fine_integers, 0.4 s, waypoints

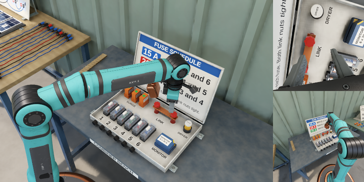R 488 -455 139, 0 0 -100, -99 -13 0, 50. Camera -330 -598 1032, 67 26 -70, 35 -94 -1
48789,-45460,13897,23660,-20657,7,4962

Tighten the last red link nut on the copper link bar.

47090,-44880,16421,23629,-20662,-14,4962
